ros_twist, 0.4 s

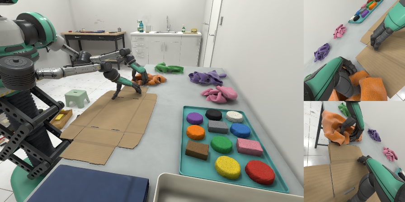R 562 164 821, 3 -1 -100, 71 71 1, 96, tips 15 -33 110, 21 123 112, 4 128 111, -13 125 109, -29 119 90. L 589 347 835, 0 0 -100, -98 21 0, 40, tips 15 -17 125, 21 -71 125, 4 -73 125, -13 -72 122, -27 -78 110. Base. Camera 878 -610 1228, -18 86 -47, 98 21 0

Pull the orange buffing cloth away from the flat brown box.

right_twist: {linear: {x: 0.000, y: 0.000, z: 0.000}, angular: {x: 0.00, y: 0.00, z: 0.00}}
right_gripper: {position: 0.096}
right_thumb: {thumb_x: 0.000, thumb_y: -0.001, thumb_z: -0.003}
right_index: {index_x: 0.003, index_y: -0.002, index_z: 0.001}
right_middle: {middle_x: 0.000, middle_y: -0.008, middle_z: 0.001}
right_ring: {ring_x: 0.000, ring_y: 0.000, ring_z: 0.000}
right_little: {little_x: 0.000, little_y: 0.000, little_z: 0.000}
left_twist: {linear: {x: 0.000, y: 0.001, z: 0.002}, angular: {x: 0.00, y: 0.00, z: 0.00}}
left_gripper: {position: 0.027}
left_thumb: {thumb_x: 0.000, thumb_y: -0.012, thumb_z: -0.001}
left_index: {index_x: 0.001, index_y: 0.011, index_z: 0.000}
left_middle: {middle_x: 0.000, middle_y: 0.013, middle_z: -0.001}
left_ring: {ring_x: -0.001, ring_y: 0.017, ring_z: 0.000}
left_little: {little_x: 0.000, little_y: 0.009, little_z: 0.000}
cmd_vel: {linear: {x: 0.000, y: 0.000}, angular: {z: 0.000}}
